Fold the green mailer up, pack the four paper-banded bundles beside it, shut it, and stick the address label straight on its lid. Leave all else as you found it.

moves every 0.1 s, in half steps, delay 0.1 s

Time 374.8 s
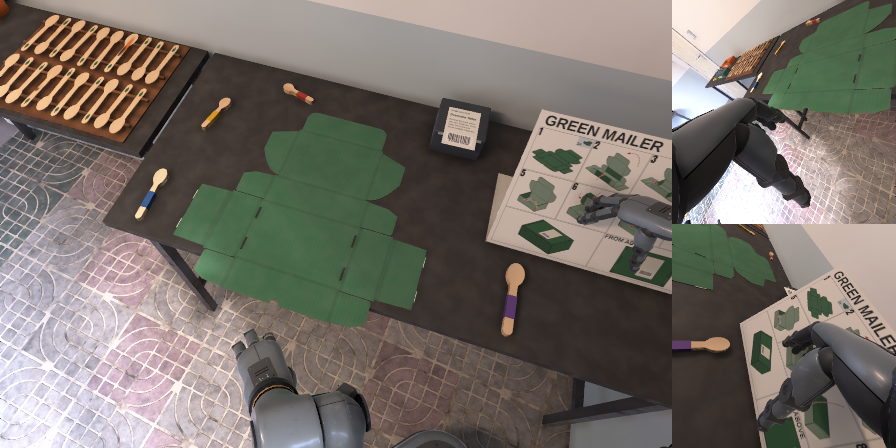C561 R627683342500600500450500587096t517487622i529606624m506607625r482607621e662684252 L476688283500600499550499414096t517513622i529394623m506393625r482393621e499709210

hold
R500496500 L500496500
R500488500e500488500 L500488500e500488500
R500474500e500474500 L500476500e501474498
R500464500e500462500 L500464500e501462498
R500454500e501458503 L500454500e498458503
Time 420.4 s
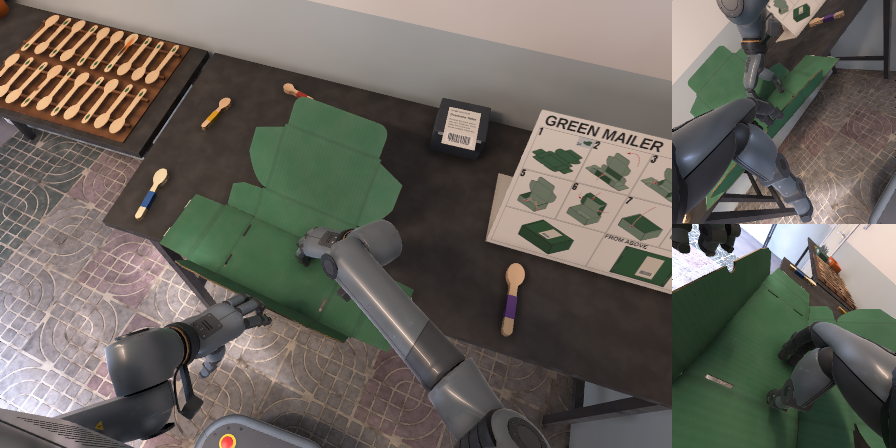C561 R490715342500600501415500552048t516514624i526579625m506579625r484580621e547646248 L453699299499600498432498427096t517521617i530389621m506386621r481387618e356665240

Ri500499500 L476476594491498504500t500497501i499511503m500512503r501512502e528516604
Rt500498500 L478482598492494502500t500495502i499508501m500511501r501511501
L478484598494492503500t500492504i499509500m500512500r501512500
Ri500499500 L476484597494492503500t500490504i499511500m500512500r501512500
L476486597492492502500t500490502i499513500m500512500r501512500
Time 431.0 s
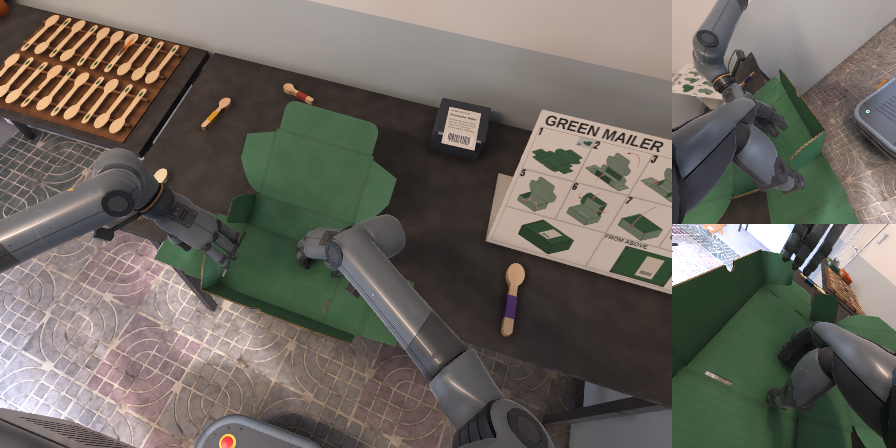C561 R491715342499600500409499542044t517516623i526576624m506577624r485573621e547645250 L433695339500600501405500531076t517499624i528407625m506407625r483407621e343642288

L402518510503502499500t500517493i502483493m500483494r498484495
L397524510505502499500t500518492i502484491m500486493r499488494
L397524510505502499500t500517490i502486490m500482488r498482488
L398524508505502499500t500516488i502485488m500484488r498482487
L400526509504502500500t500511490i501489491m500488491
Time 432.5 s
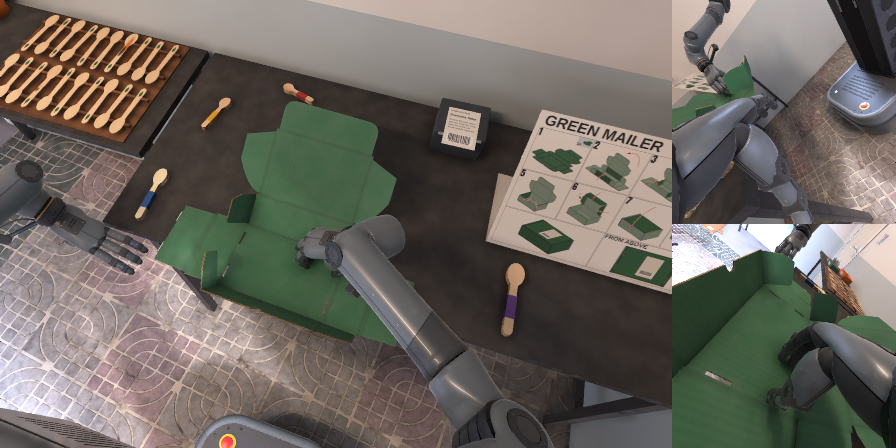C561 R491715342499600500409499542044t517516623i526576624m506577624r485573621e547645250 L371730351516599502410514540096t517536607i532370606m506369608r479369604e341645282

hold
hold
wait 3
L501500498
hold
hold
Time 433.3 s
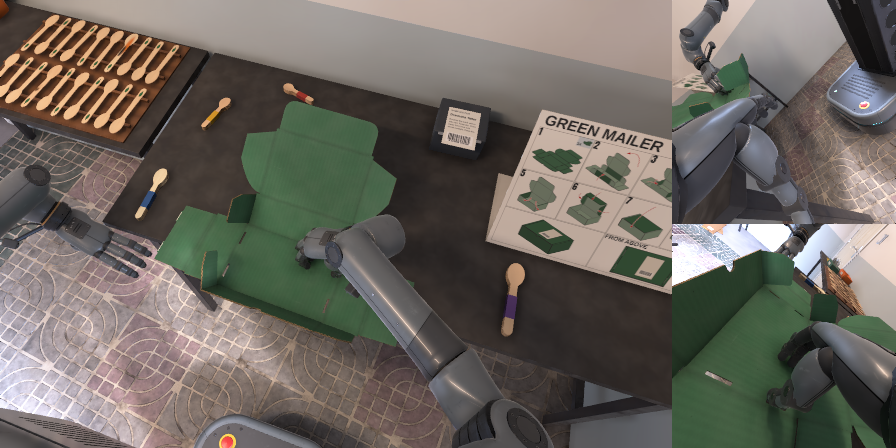C561 R491715342499600500409499542044t517516623i526576624m506577624r485573621e547645250 L371732351516599502410514541096t517536607i532370606m506369608r479369604e343646283

L512530503500498500500
L527558506498498499500
L549546496498498496500
L563512483
L554480478499500497500
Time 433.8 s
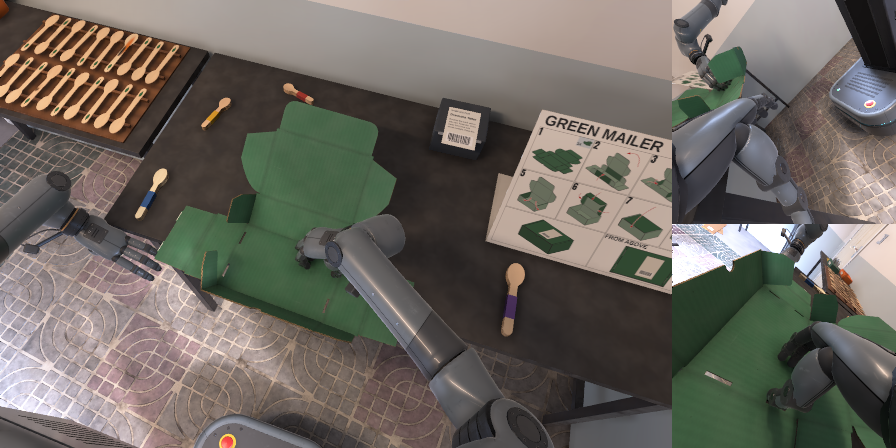C561 R491715342499600500409499542044t517516623i526576624m506577624r485573621e547645250 L381740351518598501410516540096t517536607i532370606m506369608r479369604e348650285

L537454484
L522432490e485480505
L517420491e480474507
L519414495500500500500e484474512
L528414495501500503500r500500499
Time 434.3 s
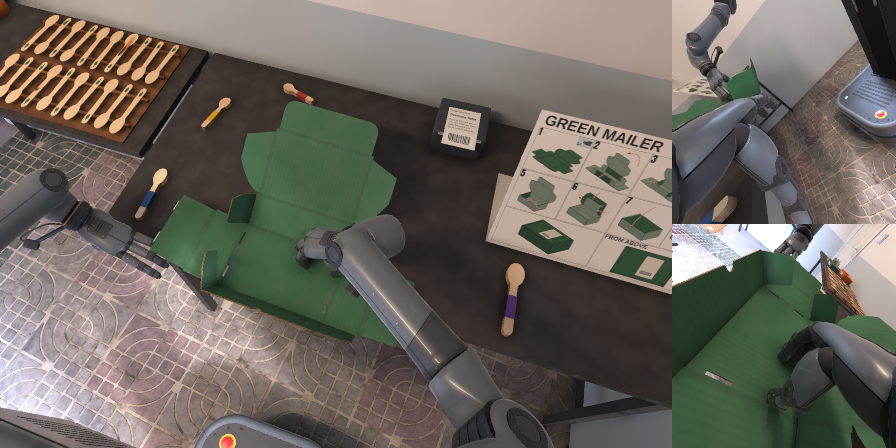C561 R491715342499600500409499542044t517516623i526576624m506577624r485573621e547645250 L387724348519598501410517540096t517536607i532370606m506369608r480369604e341646279

L539416497502498504500
L549420496502498504500m500500499
R504516493 L559428494501500503500
L569440492499500502500
L575458490499500502500
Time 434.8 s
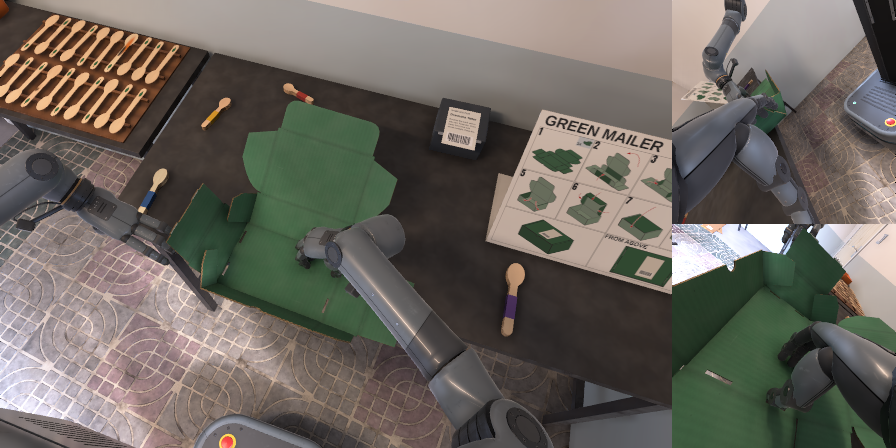C561 R491715342499600500409499542044t518516623i526576624m506577624r485573621e547645250 L400702347515599503409512540096t517536607i532370606m506370608r479369603e334638277

L574474487501500503500m500498499
L574486487
L566492490
L518498506502500501500
L466504522
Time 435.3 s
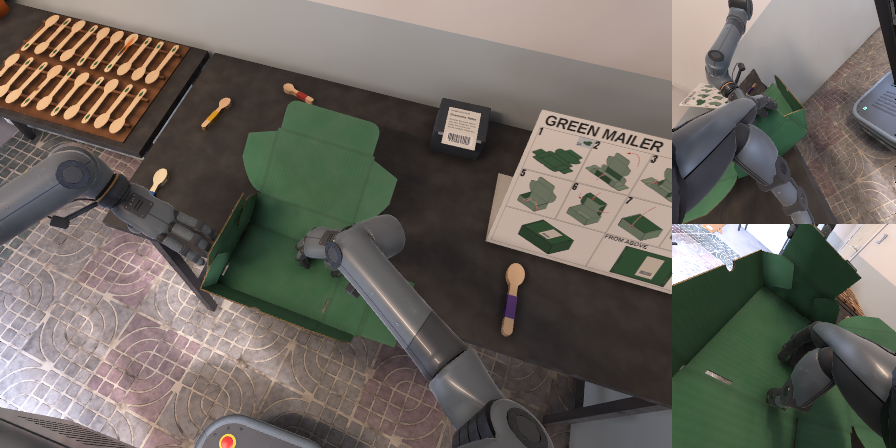C561 R491715342499600500409499542044t518516623i526576624m506577624r485573621e547645250 L419696345513599503409511540096t517536607i532370606m506369607r480369604e338640282

L442508529502498501500
L441512531
L449518528501500503500
L458524524
L464528523
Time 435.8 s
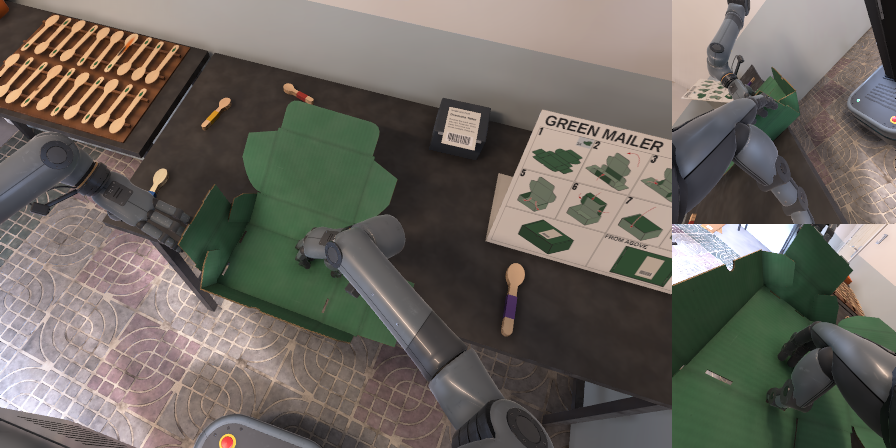C561 R491715342499600500409499542044t518516623i526577625m506577624r485573621e547645250 L405699353512599505409509540096t517536607i532370606m506369607r480369603e337638283

L464530523501498503500
L465528524
L467526520
L480518511
Lm500500501
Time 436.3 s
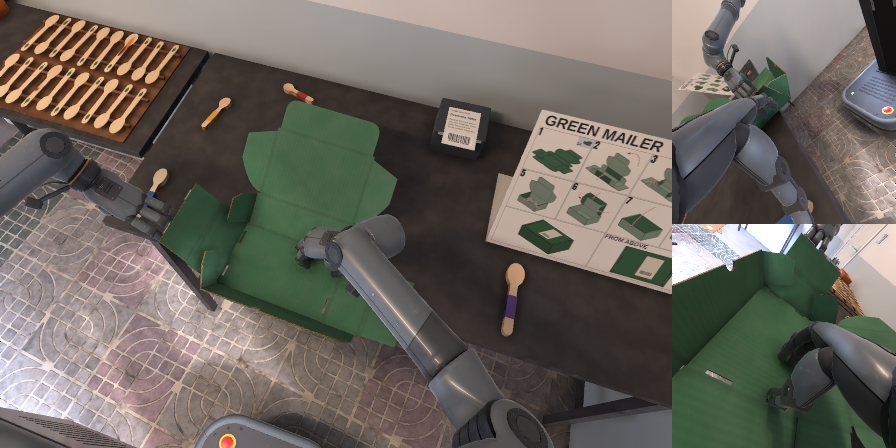C561 R491715342499600500409499542044t518516623i526577625m506577624r485573621e547645250 L396706359511599505409508540096t517536607i532370606m506368607r479369603e339640285

hold
Lm500501500
hold
hold
L498502499
hold
hold
L499502497
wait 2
R504496493e490492525 L478476510500498504500t500495504i499505505m500505505r501505505e516488539
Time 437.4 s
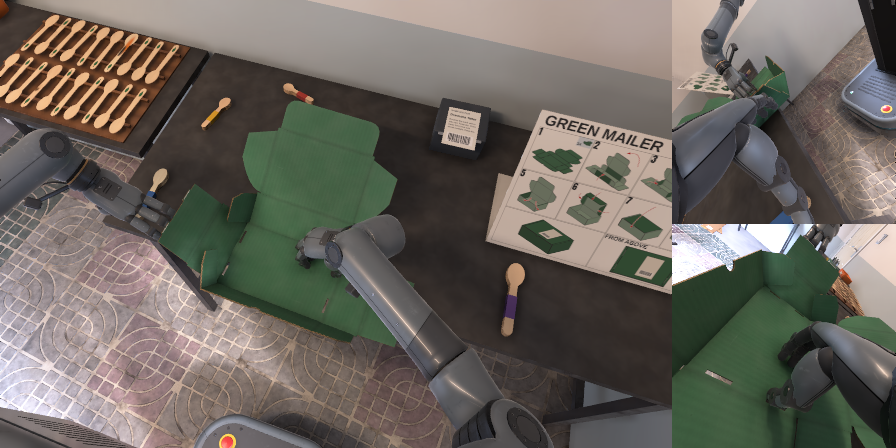C561 R491715342499600500409499542044t518516623i526577625m506577624r485573621e547645250 L396706359510599505409507540096t517536607i532370606m506369607r479369603e340640285

R505478491499500497500 L460448521498496511500t500491508i499511509m500511509r501511510
R511462488499510497500t500498500m500502500r499507500 L477422524497492521500t500488509i499512510m500511510r501511509
R517460478497522494500t500497500i500501500m500503500r499508500 L513414514495488525500t500488508i498513509m500512509r501512509
R527464469495530493500 L554436494498488520500t500490505i499513508m500512508r501512508
R532466468493534492500 L585470477500490512500i499513507m500513506r501512507
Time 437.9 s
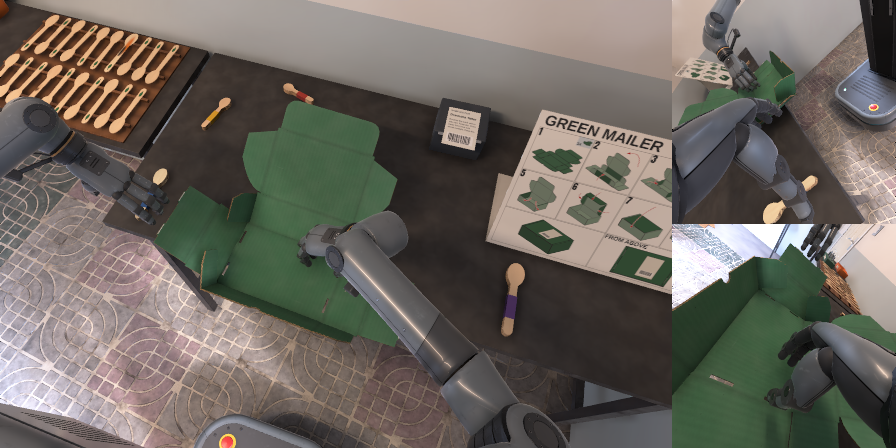C561 R493708340502600498413503549047t517515623i526579625m506579624r485578621e551642247 L392691365497600503406496535096t517524616i530383617m506381618r481382614e337631290

R531468470493536492500 L598488471501490505500i499512505m500513504r501513504
R529468470493536492500 L600490470502490504500t500498501i499512503m500512502r501512502
R529474473492536493500 L599490469502490504500t500496502i499509501m500510501r501511500
R534480478493536496500 L600490467502490504500t500494503i499510500m500512500r501512500
R536490486495536501500 L597506468502492504500t500489504i499511500m500512500r501512500
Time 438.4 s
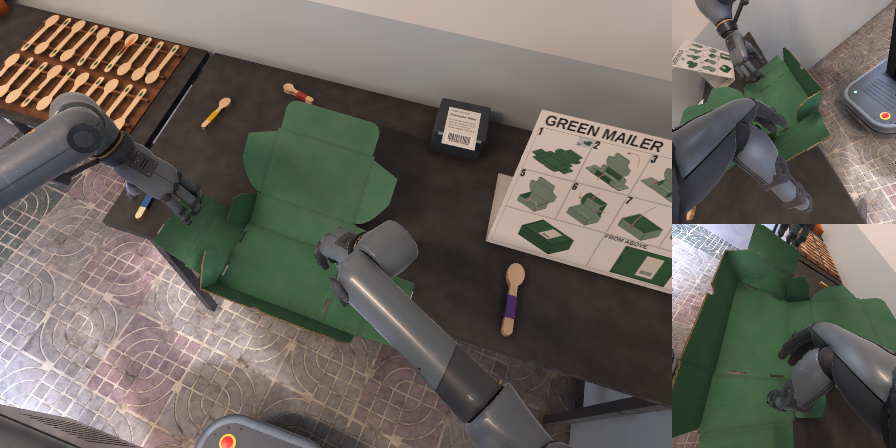C561 R501699332507599490435512575050t516513623i527579625m506580624r484580621e558639237 L417685358488599503404488526096t517516620i528403625m506401625r483401621e342634295

R536496490494536506500 L595522472502492501500t500488503i499511500m500512500r501512500
R535500492494536506500 L596530474501492498500t500490501i499511500m500511500r501510500
R536500493494536506500 L591534474499492497500t500490500i500504500m500505500r500505500
R536498493494536506500 L574546483500494493500t500490500i500504500m500504500r500503500
R537498491494536506500 L557558493500494488500t500489500r500502500
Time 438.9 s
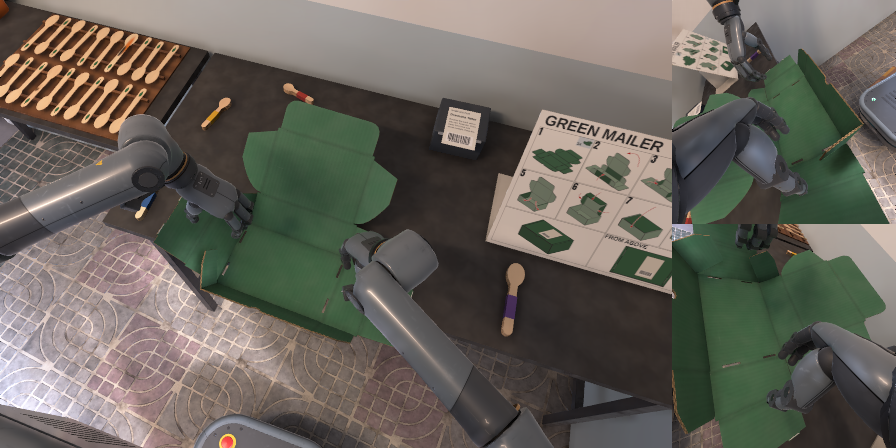C561 R511697330498599484463515592050t516513623i527579625m506580624r484580621e559639230 L444691351486599502403486519066t517501624i527418625m506418625r484418621e355642300

R536498490496536507500 L538570506500494484500t500489500
R533498491497534505500 L525580512498494483500t500497500i500503500m500502500
R520500493498522503500 L513582510499496486500t500487499i499509499m500505499
L504576505501498491500t500498500i500499500m500499500
L499562502m500498500
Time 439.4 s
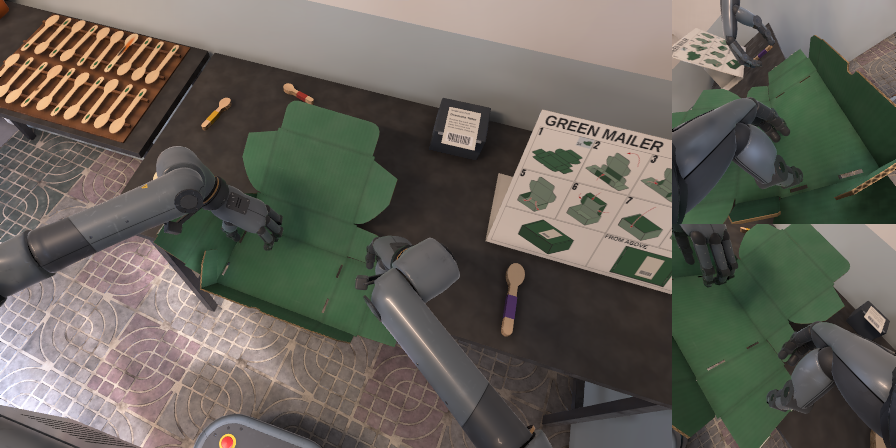C561 R519696328487598482491517598050t516513623i527579625m506580624r484580621e560639224 L455709352498600500401498514048t517487624i526423625m506422625r484420621e364651298

L497544498501500498500
L498524496
Lt499500500
hold
Lt499499500
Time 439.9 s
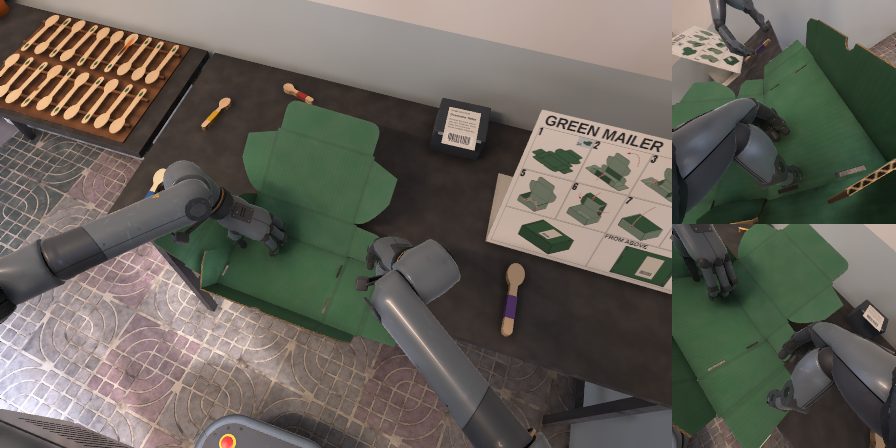C561 R519695328487598482491517598050t516513623i527579625m506580624r484580621e560639224 L456717353500600501401500514051t517487624i527420625m506420625r484420621e366653297

hold
hold
R503504499 Li500499500
hold
hold
Lt498498500
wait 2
R522512515499514502500 L493520496
R541522533499530506500 L493522496
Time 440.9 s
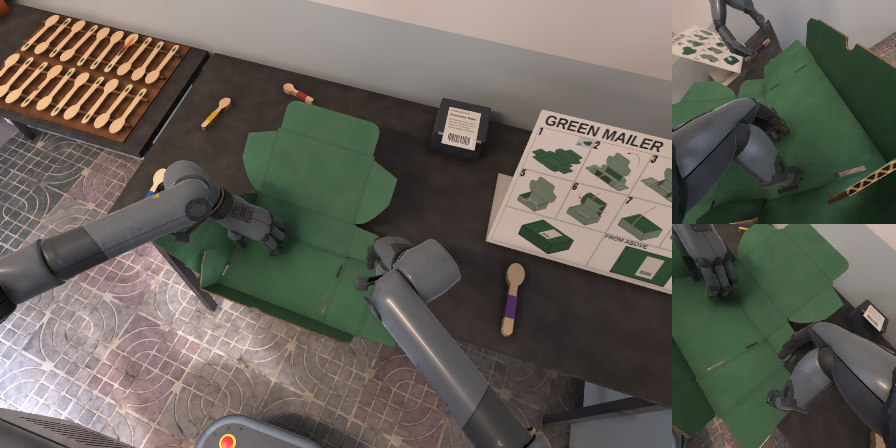C561 R519696328487598482491517598050t516513623i527579625m506580624r484580621e560639224 L456717353500600501401500514051t517487624i527420625m506420625r484420621e366653297

R546526540501536510500
R546526540502534508500
R542534540501530505500
R532540541501526505500
R505550540501516503500 Lt498497500
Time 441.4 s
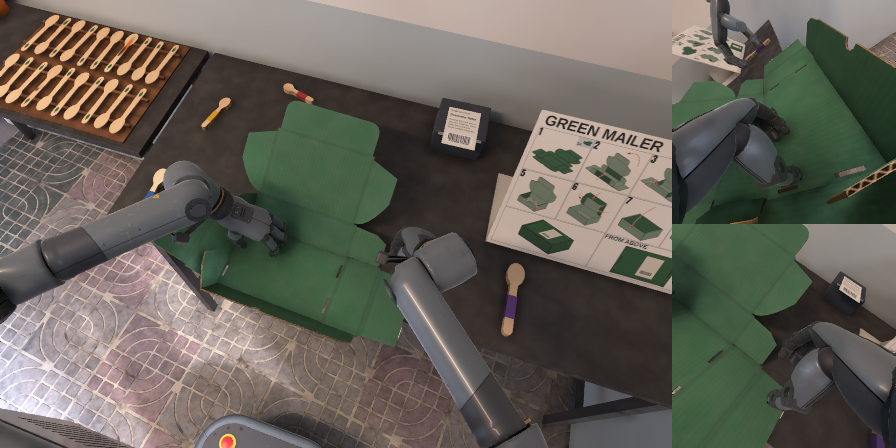C561 R530702338476596487519517597050t516513623i527580625m506580624r484580621e557644228 L456717353500600501401500514051t517487624i527420625m506420625r484420621e366653297

R477550535
R452526516501502503500 Li500499500
R438496495503502506500e481510528
R441470475e495502513
R448456466
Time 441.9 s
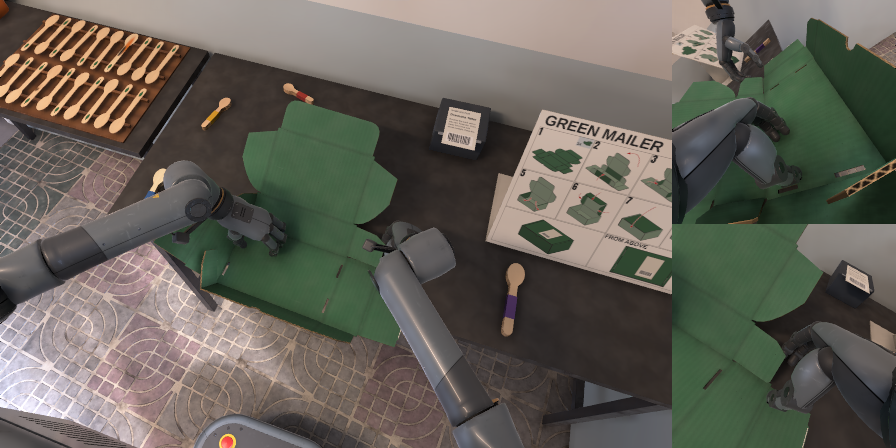C561 R523709345471595490526517595050t516513623i527580625m506580624r484580621e551649234 L456717353500600501401500514051t517487624i527420625m506420625r484420621e366653297

R441458478
R432470498
R426488517
R430504529
R446520534
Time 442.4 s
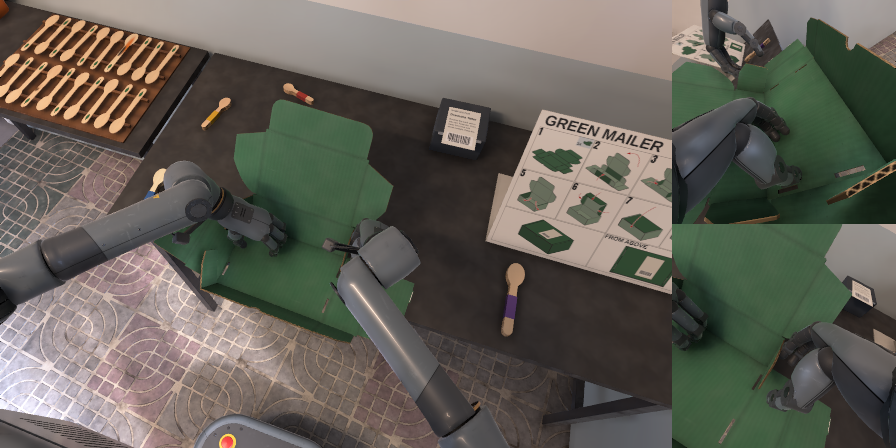C561 R506699342471595491526517595050t516513623i527580625m506580624r484580621e549652234 L456717353500600501401499514051t517487624i527420624m506420625r484420621e366653297

R467526529i500500499
R497510505i500501499 Lt498497499
R523490481
R538486471
R542492476 Li500500501
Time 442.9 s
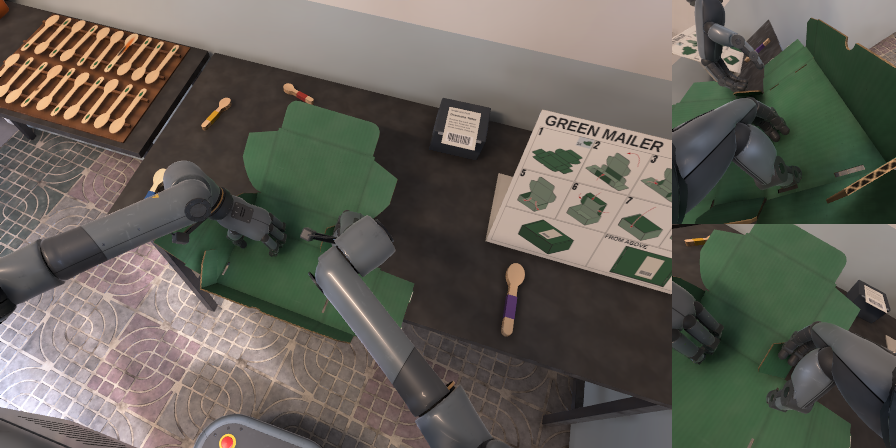C561 R500701346471595491526517595050t516513623i527579624m506580624r484580621e545653239 L456717353500600501401500514051t517487623i527420624m506420624r484420621e366653297

R544498479i500501501 Lt498496500
R542500483i500500501 Lt498496501i500500501
R525502489
hold
hold
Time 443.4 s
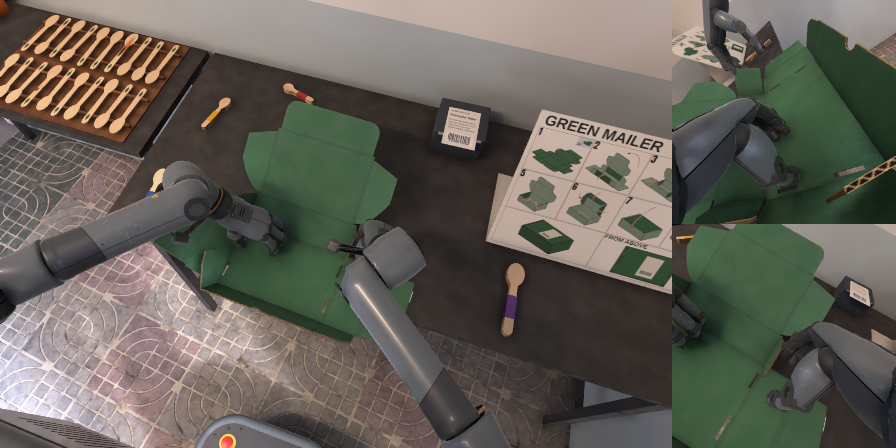C561 R510699340471595491526517595050t516513623i527580625m506580624r484580621e550651232 L456717353500600500401500514050t517486624i527420625m506420624r484420621e366653297

hold
hold
R502506501
Li500500499
R500506500
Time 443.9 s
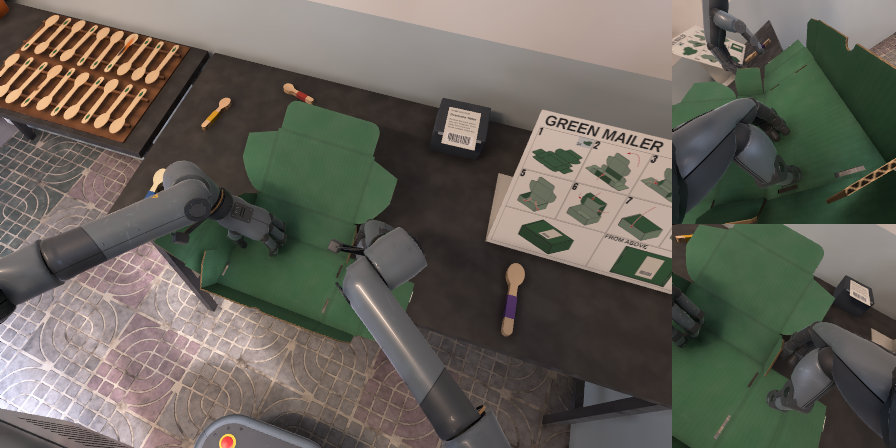C561 R510699340471595491526517595050t516513623i527580625m506580624r484580621e550651232 L456717353500600501401500514050t517486624i527420625m506420624r484420621e366653297

R500506500
hold
hold
R511488469503488490500
R516474436508476479500e533468475
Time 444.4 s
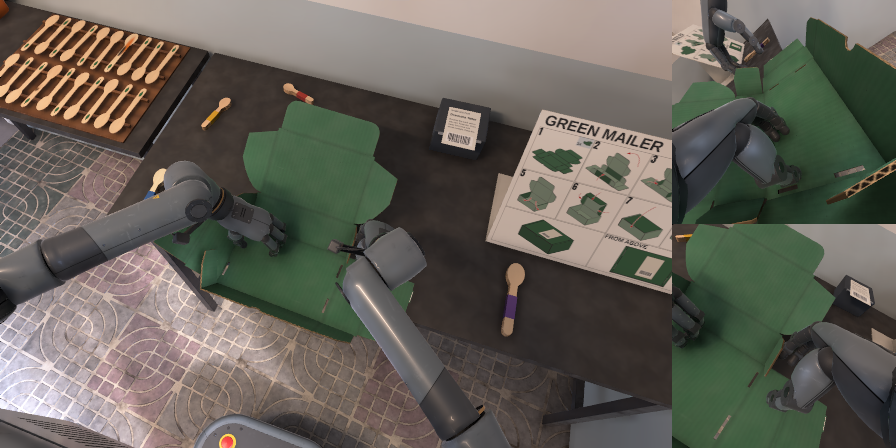C561 R510699340472596491525516596050t516513623i527580625m506580624r484580621e550651232 L456717353499600501401499514050t516486624i527420624m506420624r484420621e366653297

R498478411512476475500
R472492401516478477500
R459498395519478479500 Lt499497499i500500501
R456504396518478480500
R458528404517476487500
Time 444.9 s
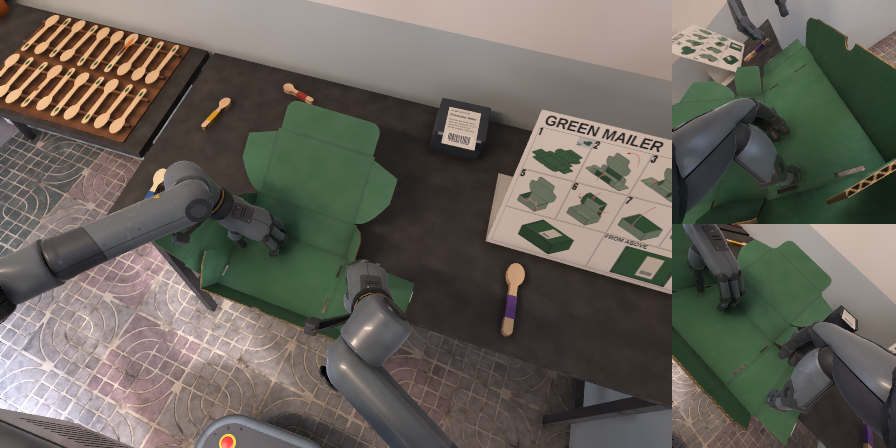C561 R505693312497600504503496600050t516513623i527580625m506580624r484580621e556644206 L456717353500600501401500514050t516487623i527420625m506420624r484420621e366653297

R463556423513474494500
R476578461505484499500
R490582501500492500500e484532528 Lt500497500
R500550532500486500500e507514564
R505512547500476500500 Lt500497501
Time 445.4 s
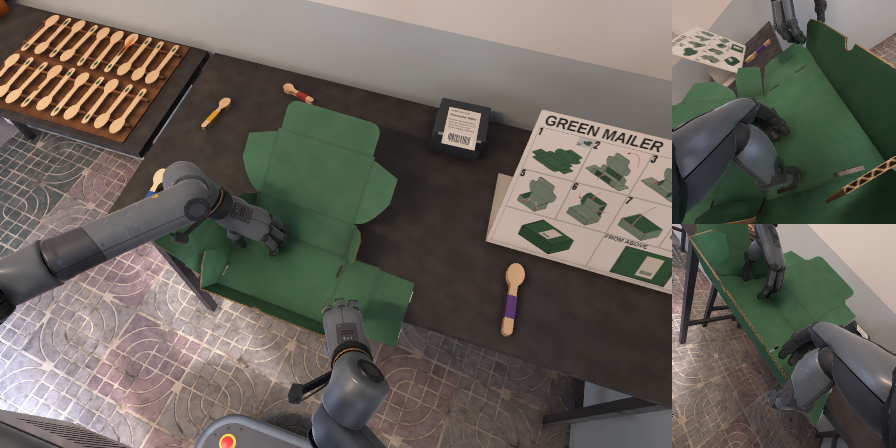C561 R499708305499600509489491599050t516513623i527580625m506580624r484580621e552647197 L456717353501600500401501514050t516487623i527420625m506420624r484420621e366653297

R505494540497468501500
R502490529497466501500
R500492523496466500500
R497494521496464500500t500501500
R492494521497464498500
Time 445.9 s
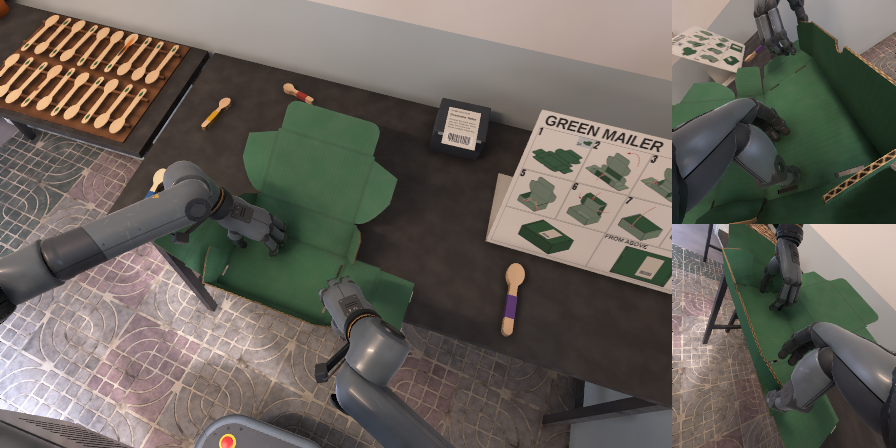C561 R500706314497600507459493591051t517513623i527580625m506580624r484580621e560639212 L456717353500600501401500514050t516487624i527420625m506420624r484420621e366653297

R487494518497464498500
R484494516497464498500t500502500
R483496513497466498500
R481496512497466498500
R478496510497464498500t501503500 Li500499500
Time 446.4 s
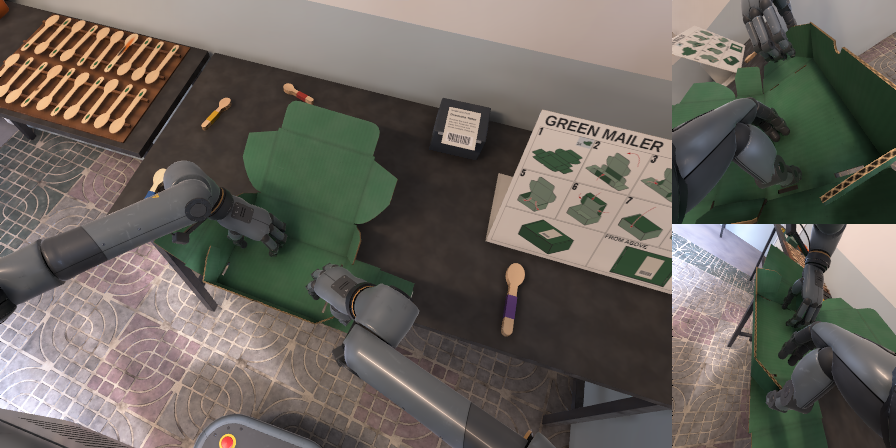C561 R496704318498600503431496572051t516512623i527580625m506580624r484580621e565628227 L456717353500600501401500514050t517487624i527421625m506420624r484420621e366653297

R472496509497464498500
R467498509495466497500
R462500506498468496500 Lt500496500
R456502505498470496500t501503501
R448508502497476498500 Li500499500
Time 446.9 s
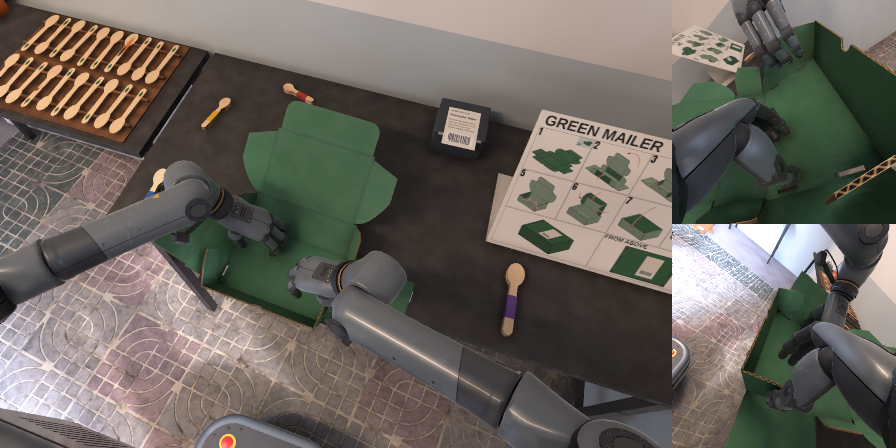C561 R487702321500600501411499546050t517513623i527580625m506580624r484580621e564621243 L456717353500600501401500514050t517487624i527420625m506420624r484420621e366653297

R439514497498484499500 Lt501497500
R441520489500494500500t500503500e468526544
R454520483e473522531
R496506495t500502499
R536492509
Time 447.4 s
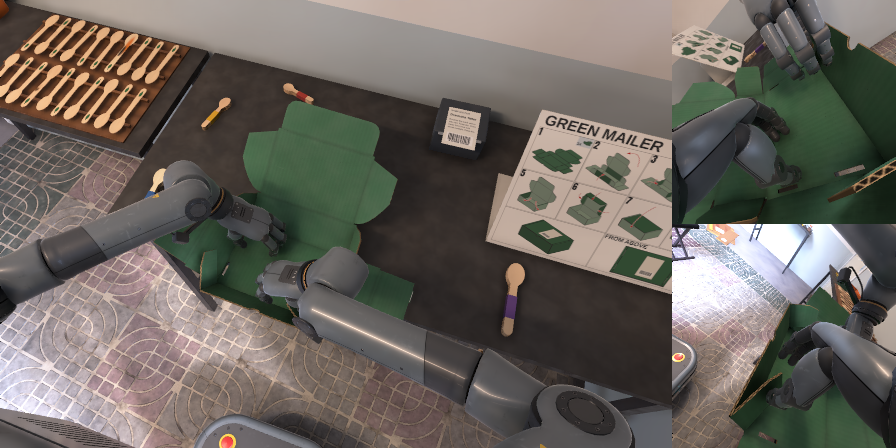C561 R474705319500600500407500537049t517515624i527580625m506580624r484580621e559626251 L456717353500600501401500514050t517486624i527420625m506420624r484420621e366653297

R555490509 L495522497
R554494499
R553500489t500498500
R548504484
R531504490
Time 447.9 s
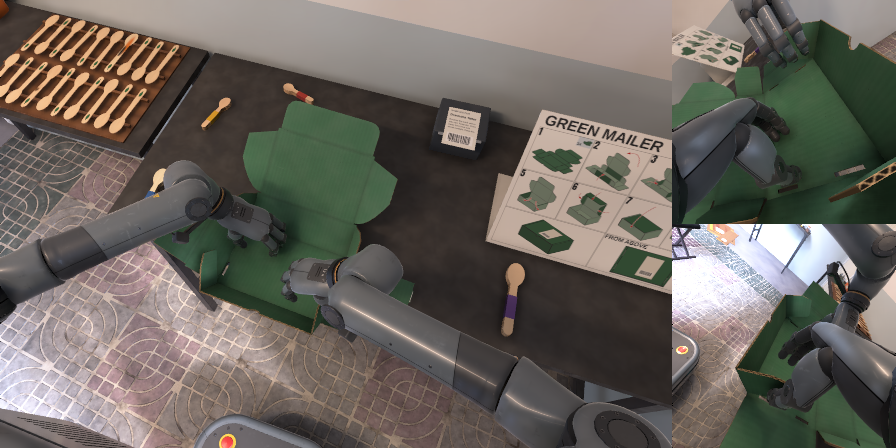C561 R489702319500600500407500537049t517515623i527580625m506580624r484580621e564618245 L456717353500600501401500514050t517486624i527420625m506420624r484420621e366653297

hold
hold
hold
hold
Li500500501
Re488530509
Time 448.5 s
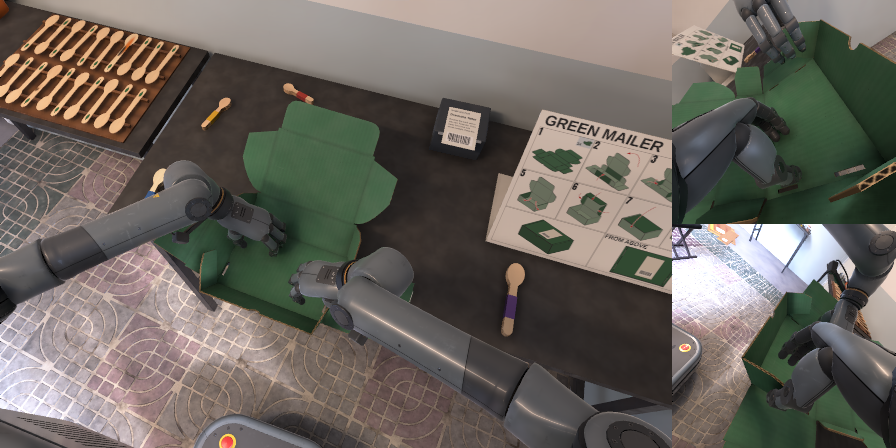C561 R490702319500600500407500537049t517514623i527580625m506580624r484580621e564618244 L456717353500600501401499514050t517486624i527420625m506420624r484420621e366653297

R498506499e484556495 Lt500498500
Re480568491
Re475568490
Re471570490
Re466570492 Li500499500
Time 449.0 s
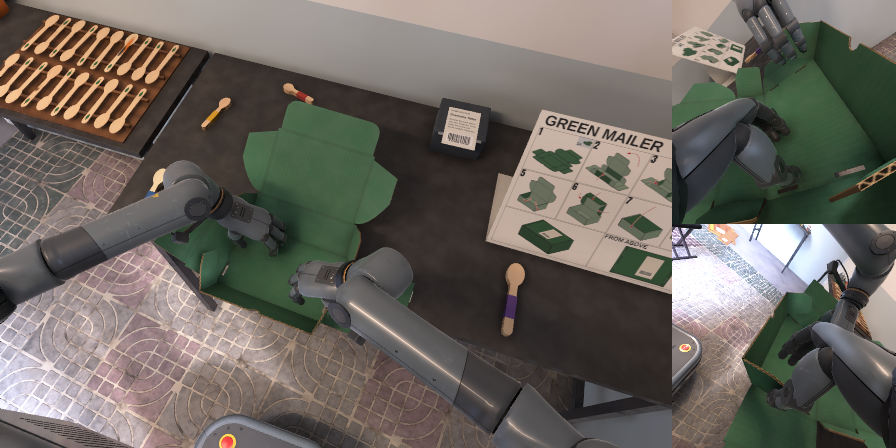C561 R490702319500600500407500537049t517514623i527580625m506580624r484580621e563629238 L456717353500600500401500514050t517487624i527420625m506420624r484420621e366653297

Re460570493
R500504500e457566498
Re467542509
Li500499500
hold
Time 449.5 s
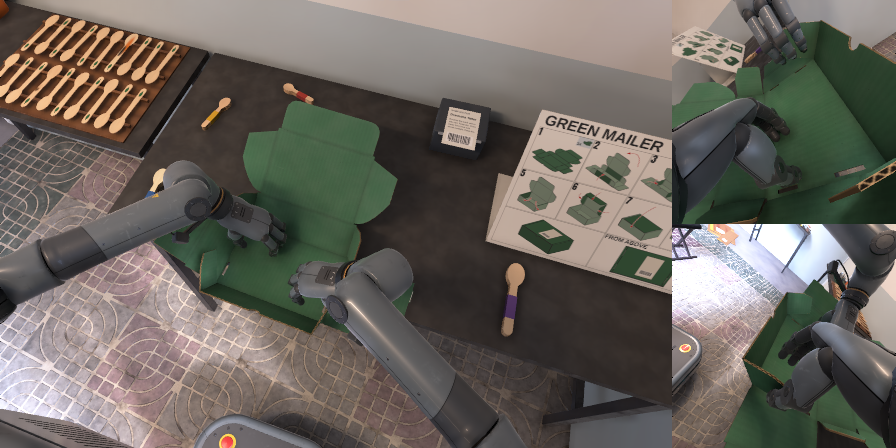C561 R490702318500600500407500538049t517514623i527580625m506580624r484580621e555645230 L456717353500600500401500514050t517487624i527420625m506420624r484420621e366653297

hold
R516464493t500498500i500501500m500501500r500501500 L495518497t501498500i500499500
R533430482500498500500t500493500i501506500m500506500r499506500 L495516497
R552440470t500488500i501512500m500512500r499512500
R564472461503500499500t500484500i502516500m500516500r499515500
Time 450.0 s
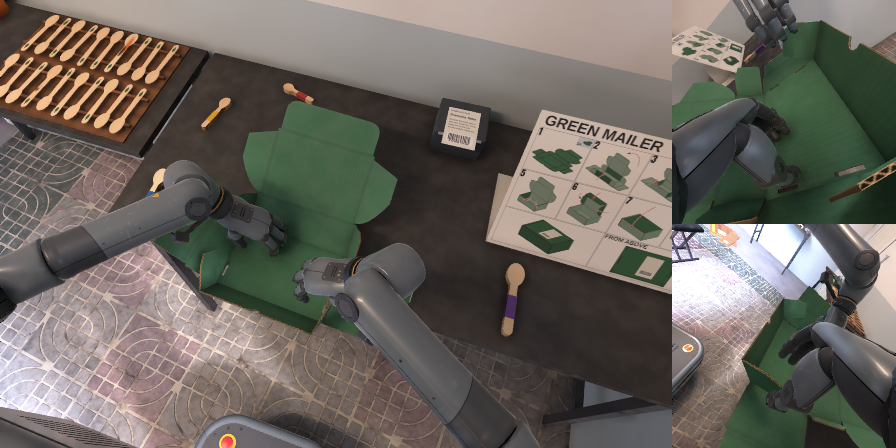C561 R495693316500600501407500537057t517510624i527584625m506584624r484584621e559640228 L456717353500600500401500514050t517486623i527420625m506420624r484420621e366653297

R578500453504500498500t500483499i501514500m500517500r499513500
R587516449504498498500t500483497i502516497m500517499r499514499
R588524447505498499500t500483494i502516494m500517496r498518495
R588524447505498499500t500482493i502518491m500516493r498516494
R588524447504498498500t500483491i502518489m500516490r499514492
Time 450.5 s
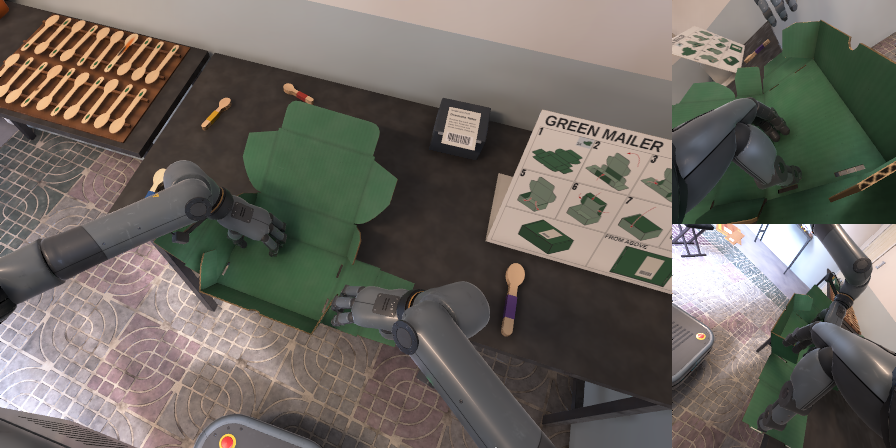C561 R516694303501600505406499535096t517484620i529610621m506611622r482610619e566627210 L456717353500600500401500514050t517486623i527420625m506420624r484420621e366653297

R588526447504498498500t500483488i502517487m500513490r498518487
R587538453503496499500m500511491
R585550461502494504500t499485490m500508493
R582558466501494505500t499487490 L495516497i500500499
R577564470501494505500r500501499
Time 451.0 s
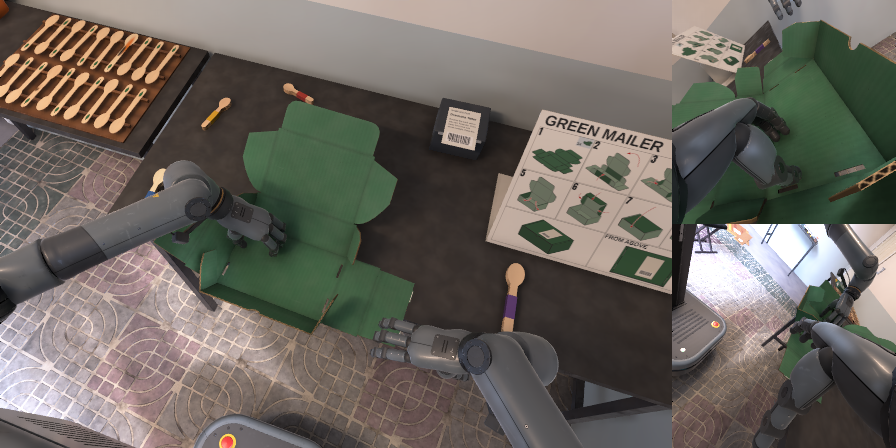C561 R539703290500600509405497531096t517467611i532629607m506630608r480630605e566618198 L456717353500600500401500514050t517486623i527420625m506420624r484420621e366653297

R566572473503494506500
R551578479502494508500 Li500500501
R529588489501496510500
R509590496501500510500 Lt500498501
R498560499501500505500
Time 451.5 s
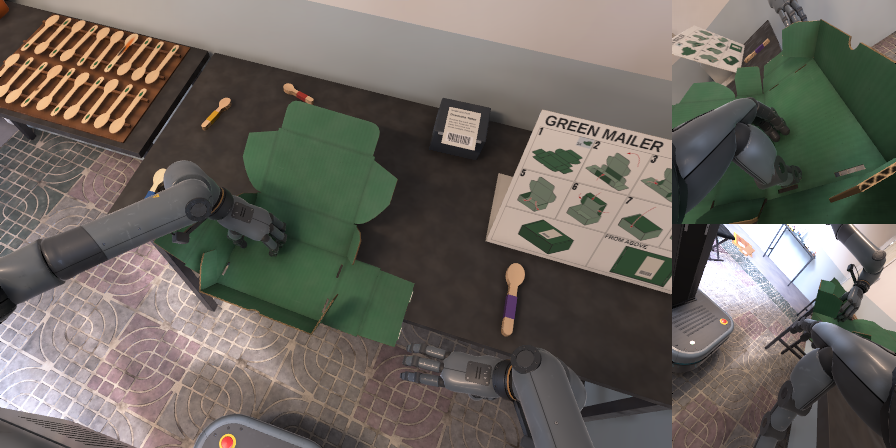C561 R552724286490599511404487527096t517463606i532629607m506631607r480631604e562631199 L456717353500600501401500514050t517487623i527420625m506420624r484420621e366653297

R498522499
hold
Lt500498500
hold
hold
R501500498
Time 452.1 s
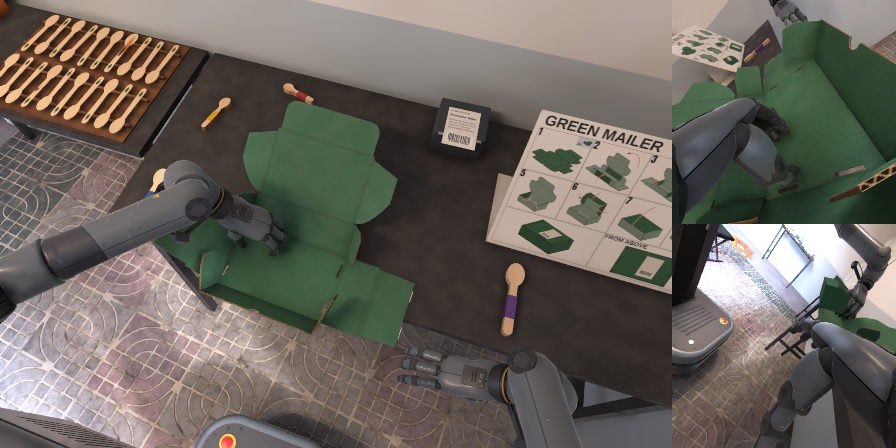C561 R552729286489599512405486527096t517463606i532629607m506631607r480631604e560637202 L456717353499600501401499514050t517486624i527420625m506420624r484420621e366653297

R501498498
hold
Lt500499499
hold
hold
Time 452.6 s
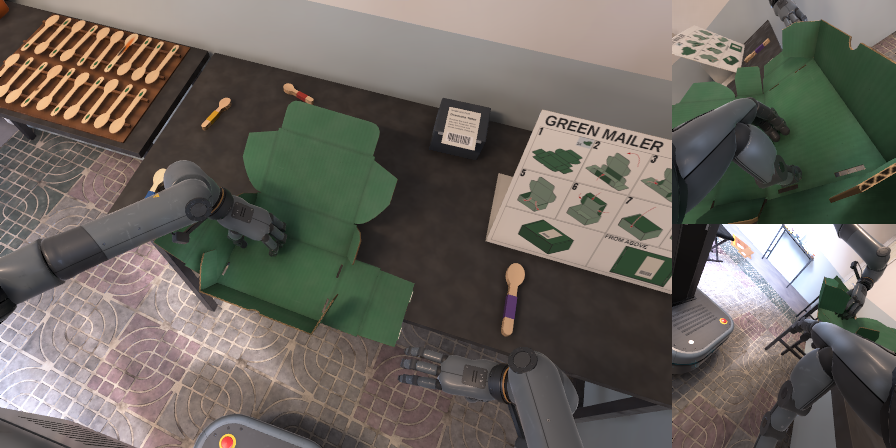C561 R552729286489599512405486527096t517463606i532629607m506631607r480631604e560637201 L456717353500600501401500514050t517486623i527420625m506420624r484420621e366653297

R497532512 Li500499500
R492558526
R467546529501500503500
R444514525502500504500 Lt500498501
R446480517502502504500e498508527
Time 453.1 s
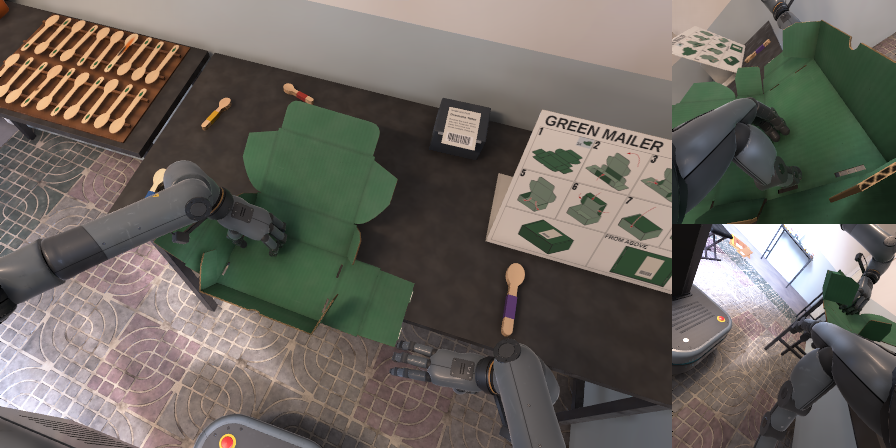C561 R547737291487598512405484527096t517463606i532630607m506631607r480631604e557643207 L456717353500600500401500514051t517487623i527420624m506420624r484420621e366653297

R459456511
R475434507
R483420506
R482416508
R478414515500500500500 Lt500499500
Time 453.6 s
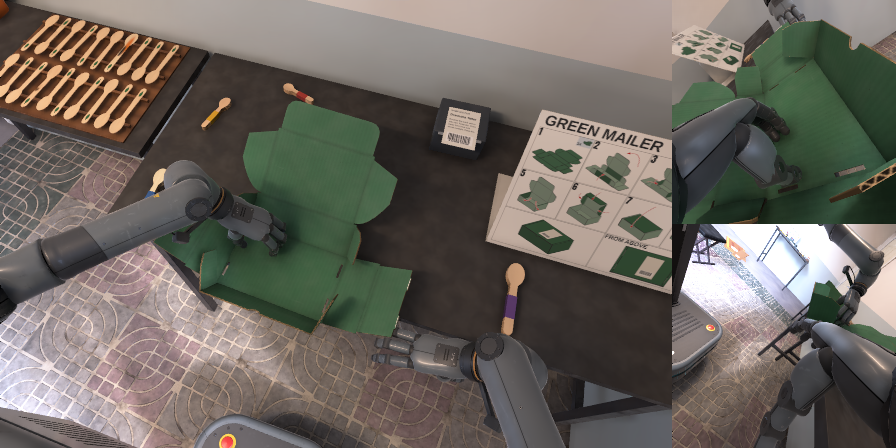C561 R538721294487598513405484527096t517463606i532630607m506631607r480630604e560637203 L456717353500600501401499514050t517486624i527420625m506420624r484420621e366653297

R469416521499500497500
R462420526499500495500e516480539
R451428534r500501499
R441438538499500497500 Lt499499500
R436458539
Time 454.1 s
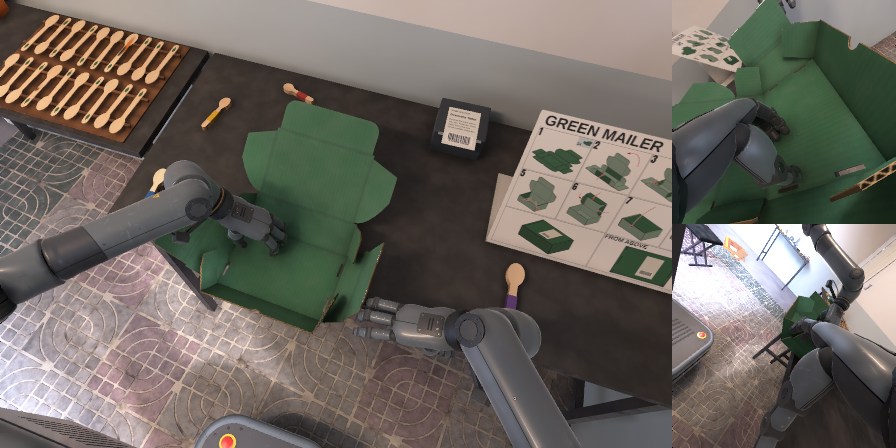C561 R525697303491599512404488527096t517463606i532630607m506630608r479631604e565627205 L456717353500600501401500514050t517486624i527420625m506420624r484420621e366653297

R435476536m500501500 Li500499501
R435486536499502497500m500502500
R444492533
R489498515
R541506496501500498500m500501499 Li500499500
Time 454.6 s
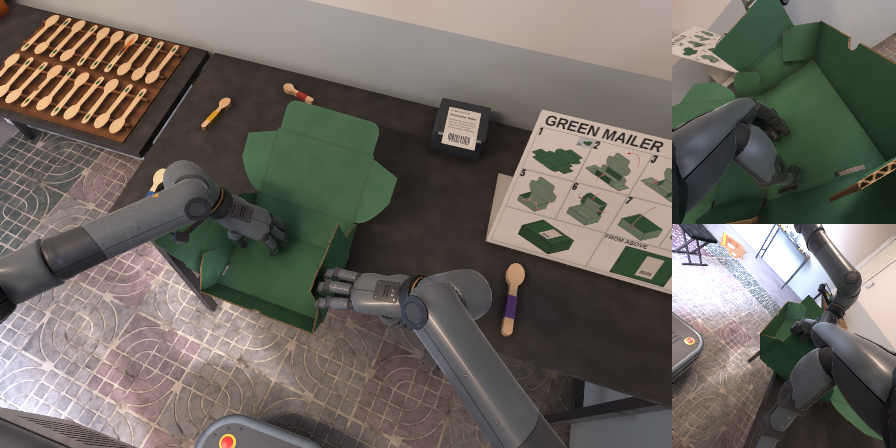C561 R511693311493599511404490527096t517463606i532630607m506631608r479631603e564632214 L456717353500600500401500514050t517486624i527420625m506420624r484420621e366653297

R567510488
R570510487m500500499
R561516491499500497500
R551524495 Li500499500
R546528496
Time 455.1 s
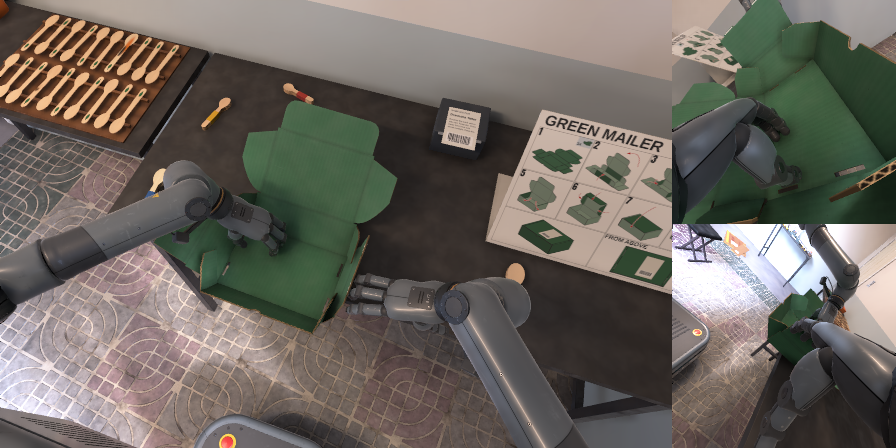C561 R527695309494599511404491527096t517463606i532630607m506631607r479631603e565629211 L456717353500600500401500514050t517486624i527420625m506420624r484420621e366653297

R544530495498502499500
R544530495499502497500
R542528494499500497500
R525518496 Li500499500
R508506498
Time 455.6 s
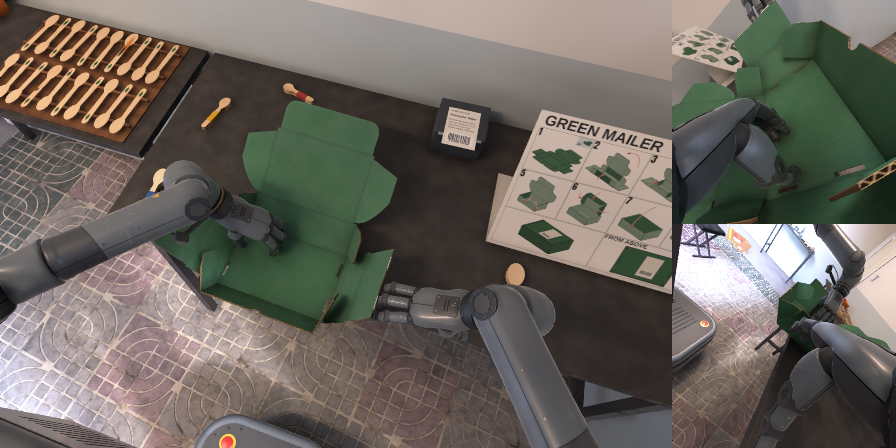C561 R539703308495599510404493527096t517463606i532630607m506631607r479631603e565630211 L456717353500600500401500514050t517486623i527420625m506420624r484420621e366653297

hold
hold
Lt499500501
R503500499 L493514496
Re500518532 Le521510519
Re504526530 Le519520520
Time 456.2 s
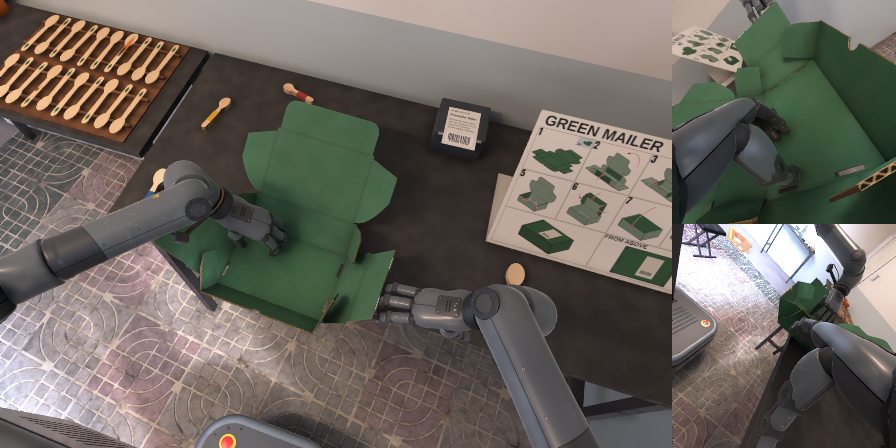C561 R539702308495599510404493527096t517463606i532630607m506631607r479631603e565630211 L456717353500600501401500514050t516486624i527420625m506420624r484420621e366653297

Re501534526 Le519526520
Re500536528 Le520526518
R501502498e500536528 Lt500500499e520524518
Re499534530 L492516498e521520516
R501504498 Lt500501499e523514516
